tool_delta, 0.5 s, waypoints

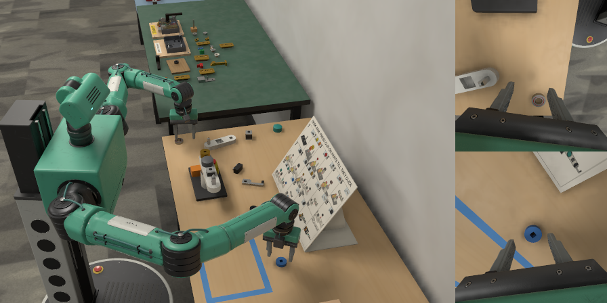R 161 1283 1157, 0 100 0, 95 0 -32, 60. L -189 1249 1789, 0 100 0, -100 0 -4, 62. Base. Camera 1325, 0 60 80, 100 1 0

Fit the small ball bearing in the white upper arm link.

R500500500 L438532540500500510500 B500500500
